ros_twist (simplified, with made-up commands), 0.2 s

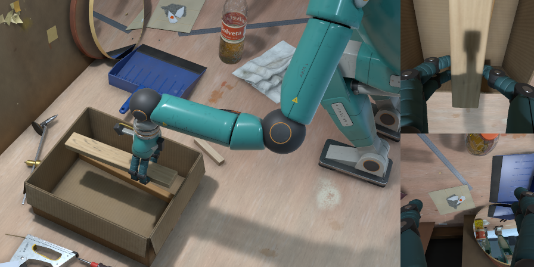R 609 -182 349, 0 0 -100, 0 100 0, 126, tips 0 -75 146, 12 74 147, -12 74 147. L 460 504 192, 1 -2 -100, 1 -100 2, 38, tips 0 28 145, 12 -28 147, -12 -28 146. Camera -2 1287 1407, 25 -59 -77, -90 -44 4

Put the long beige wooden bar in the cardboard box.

right_twist: {linear: {x: 0.000, y: 0.000, z: 0.000}, angular: {x: 0.00, y: 0.00, z: 0.00}}
right_gripper: {position: 0.126}
right_thumb: {thumb_x: 0.000, thumb_y: 0.000, thumb_z: 0.000}
right_index: {index_x: 0.000, index_y: 0.000, index_z: 0.000}
right_middle: {middle_x: 0.000, middle_y: 0.000, middle_z: 0.000}
left_twist: {linear: {x: 0.024, y: 0.059, z: -0.044}, angular: {x: 0.00, y: 0.00, z: 0.00}}
left_gripper: {position: 0.024}
left_thumb: {thumb_x: 0.000, thumb_y: 0.000, thumb_z: 0.000}
left_index: {index_x: 0.000, index_y: 0.000, index_z: 0.000}
left_middle: {middle_x: 0.000, middle_y: 0.000, middle_z: 0.000}
